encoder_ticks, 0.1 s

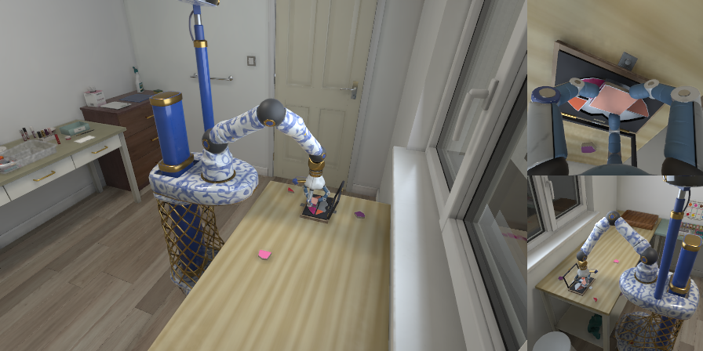R joints 19 54 46 109 -58 43 -22, 484 123 32, 1 0 -100, 11 99 0, 46, tips 0 -32 134, 26 15 132, -27 14 132. Torso joints 547. Base. Camera 670 -980 809, -32 80 -50, 93 36 0
2268,2666,2573,3289,1386,2542,1792,46,0,-32,134,26,15,132,-27,14,132,547,0,0,2048

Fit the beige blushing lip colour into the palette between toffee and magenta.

2267,2668,2571,3289,1383,2540,1789,31,0,-30,133,21,13,130,-22,12,130,547,0,0,2048
